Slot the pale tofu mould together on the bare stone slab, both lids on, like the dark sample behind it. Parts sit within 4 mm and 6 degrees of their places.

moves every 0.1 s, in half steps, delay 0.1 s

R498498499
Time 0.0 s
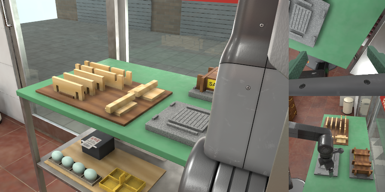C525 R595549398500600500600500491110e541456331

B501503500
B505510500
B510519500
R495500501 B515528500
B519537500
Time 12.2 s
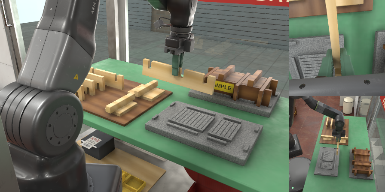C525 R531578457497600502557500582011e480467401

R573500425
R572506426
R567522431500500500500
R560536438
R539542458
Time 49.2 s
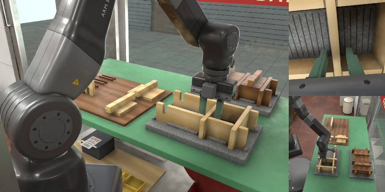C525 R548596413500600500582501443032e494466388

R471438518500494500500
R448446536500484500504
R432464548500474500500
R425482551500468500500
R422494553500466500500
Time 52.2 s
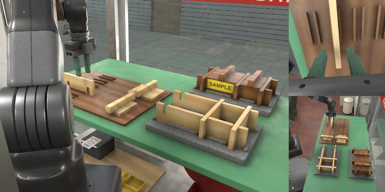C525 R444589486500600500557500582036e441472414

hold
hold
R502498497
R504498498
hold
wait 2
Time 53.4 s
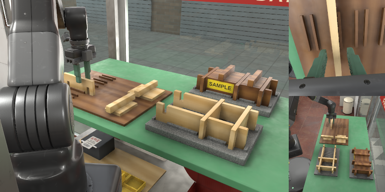C525 R443597487500600500557500582036e440475418

R501512498
R501502498
hold
hold
hold
hold
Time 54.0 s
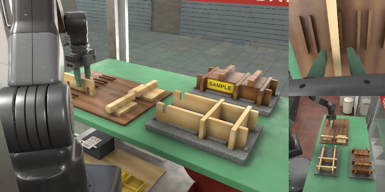C525 R443600487500600500557500582036e440476420

hold
hold
R501472498
R502442497
R507418492500502500500
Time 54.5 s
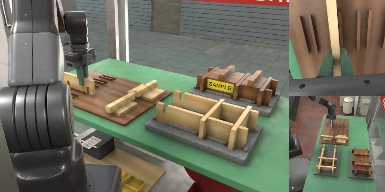C525 R443598487500600500557500582011e440475419

R517410487500506500500
R541422471500520500500
R565444453500536500500
R578468444499546502500
R582486442500550500500
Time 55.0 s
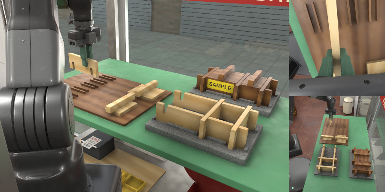C525 R452577481500600501569499573011e446465404

R583494440500552500500
R584496438500552500500
R584498438498550499500
R584500438498550499500
R584500438499552497500
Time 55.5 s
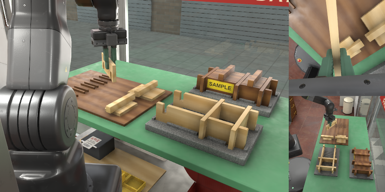C525 R475575464499600500595500531011e456460394

R584498438499552497500
R583498440500550500500
R584500441500550500500
R584498441499550497500
R583500440499550497500
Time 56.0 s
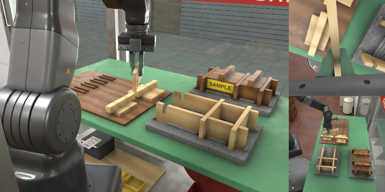C525 R498576448499600500598501482011e463458386

R583502440500550500500
R579506442500544500500
R562512455498528499500
R538514471
R517510487499502497500
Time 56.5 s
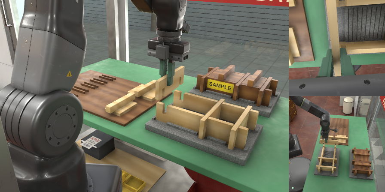C525 R520577432499600500583501444011e471458382

hold
hold
hold
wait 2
R497498501
hold
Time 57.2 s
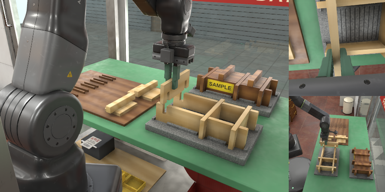C525 R522579431500600500582500443011e472458383

hold
hold
R498518499
R498538499502500501500
R498544499
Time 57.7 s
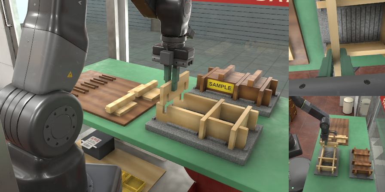C525 R522581431500600500582500443011e473458384

R498538499
R498534499
R498532499
R498534499
R498536499500500500521
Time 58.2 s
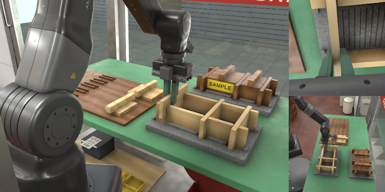C525 R522593431500600500582500443011e478463392

R498524499
R498510499
hold
hold
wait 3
R498472499
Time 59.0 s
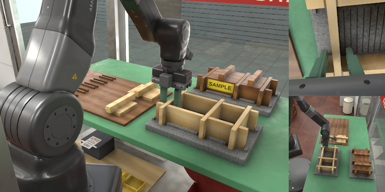C525 R522597431500600500582500443032e480464395

R495444501
R468436514
R439444531500500500514
R421462543
R411482547
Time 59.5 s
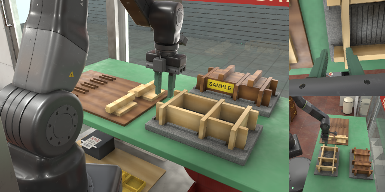C525 R515585435500600500582500443032e471459387

R408498550
R406506551500500500500
R410520549
R418534544
R445540530
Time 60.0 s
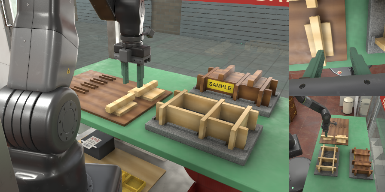C525 R490584448501600500582499443046e461459391

R473540514
R491526504
hold
hold
hold
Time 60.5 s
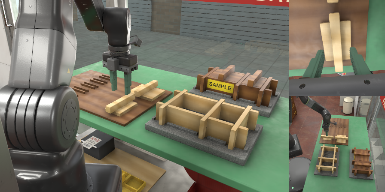C525 R482592453500600500582500443046e459462398

hold
R499520497
R499540497
R500546500
R500540500500500500460
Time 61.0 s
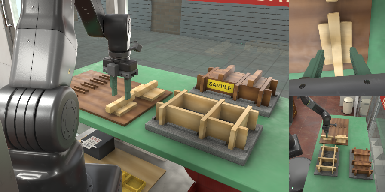C525 R482598453500600500582500443046e459464402

R498526499500500500460
R499512497500500500460
hold
R501500498500500500468
hold
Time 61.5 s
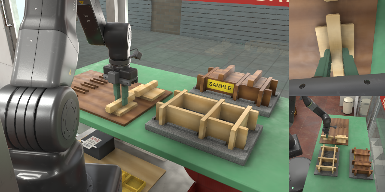C525 R482603453500600500582500443019e460467407

hold
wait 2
R499472497
R502442497
R512420491
R529412482
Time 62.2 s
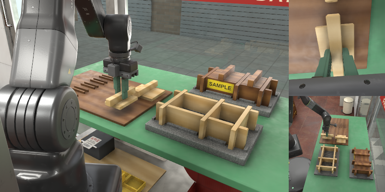C525 R483595452500600500582500443019e460464402

R551422472
R571442463
R584466457
R589484453
R591494452
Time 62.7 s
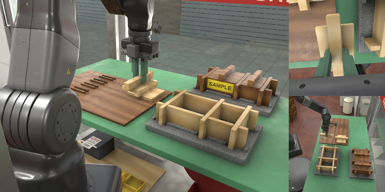C525 R501579443499600500582501443019e464458386

R592498450
R592500450
R592500450
R591500452
R591500452
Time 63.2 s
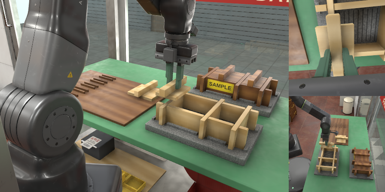C525 R526578430500600500582500443019e473459384

R592502450
R592502450
R591504452
R588508455
R567512466
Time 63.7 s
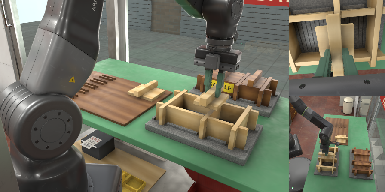C525 R552579417500600500582500443019e487462383

R541514478
R518510490
hold
hold
R498498499
R498500499
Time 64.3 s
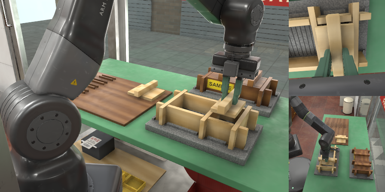C525 R561582413500600500582500443019e494465384

R498506499
R498514499
R498516499
R498516499
R497516498
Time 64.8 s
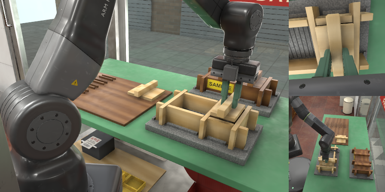C525 R561585413500600500582500443019e496466385

R498516499500500500523
R498510499
R498506499
hold
hold
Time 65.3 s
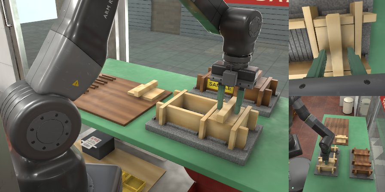C525 R561588413500600500582500443042e497467386

hold
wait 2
R498470499
R492444505
R472444532
R450460561500500500504
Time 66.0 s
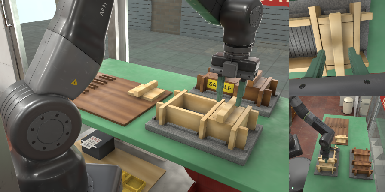C525 R559581414500600500582500443042e494465384

R438476577
R435490582
R434496584
R432498583
R432500583
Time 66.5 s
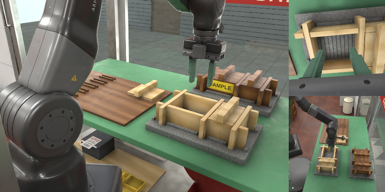C525 R540576438500600499582499443046e483463391

R432500583
R432498583
R432498583
R434500584
R434500584
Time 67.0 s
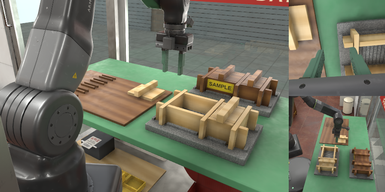C525 R522576462500600499582499443046e475466401

R433508581
R435518578
R442542570
R455560557
R473560533
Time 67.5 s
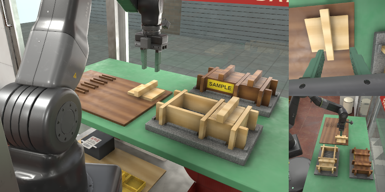C525 R506584481500600499582499443046e471471412

R488548512
R496526500
R499506497
hold
hold
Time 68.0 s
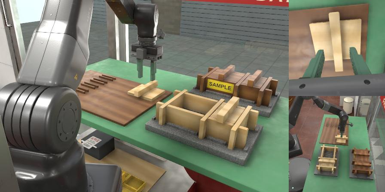C525 R504592484500600500582500443046e471477420

R498518499
R498538499
R499546497
R501540498501500498460
R499528497501500498460
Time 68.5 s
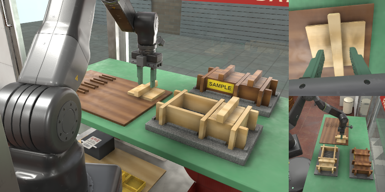C525 R504601484500600500582500443046e472480424

R498512499500500500460
hold
R499498497502500501462
R499498497
hold
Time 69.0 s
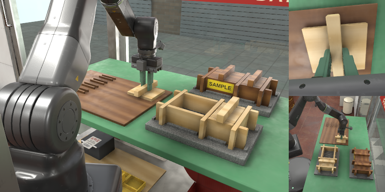C525 R504603484500600500582500443019e472481425

hold
hold
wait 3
R498474499
R499444497
R503418490
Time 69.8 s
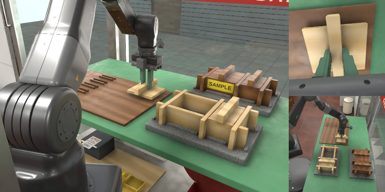C525 R504597484500600500582500443019e471478422

R511408481
R521410466
R530422450
R538444432
R546464423
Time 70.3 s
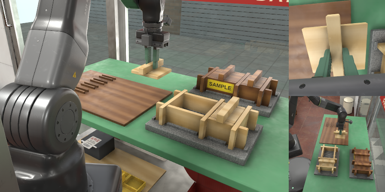C525 R510577475500600501582501443019e471469409

R550480416498500499500
R551492414
R550498413
R550500413
R551500411
